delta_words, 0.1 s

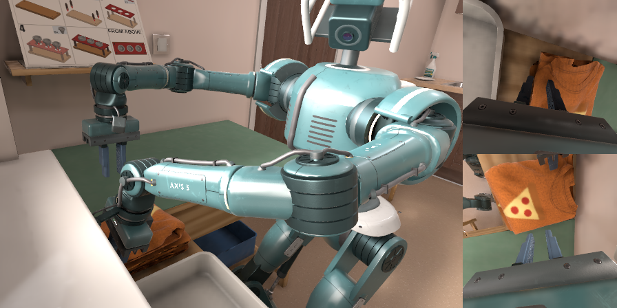R -253 327 629, -4 100 -5, -73 -6 -68, 24. L -205 446 471, -34 94 5, -60 -26 76, 28. Base. Camera 516, 3 39 92, 100 -7 0

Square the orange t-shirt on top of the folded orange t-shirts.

R right 0 L left 1 down 6 near 1 tipaway 0 B500500500
